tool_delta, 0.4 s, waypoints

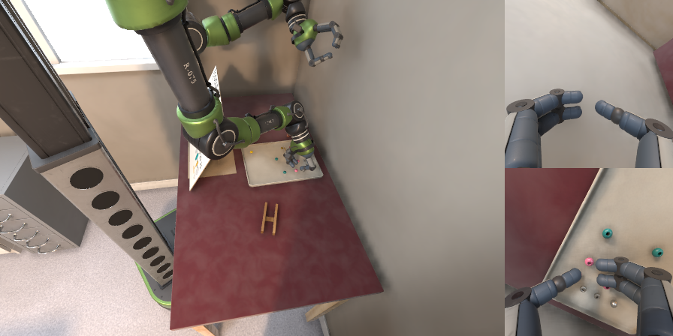R 198 709 595, 3 100 -3, -73 4 68, 18, tips 0 -18 130, 12 17 131, -12 17 131. L 256 310 717, 70 12 -71, -38 90 -22, 16, tips 0 17 129, 12 -16 130, -12 -16 130. Base. Camera 732, 2 77 64, 100 -2 0

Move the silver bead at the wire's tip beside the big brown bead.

R500499472500500500501t500500500i500500500m500499500 L509481497500500500501t500500500i500500500m500500500
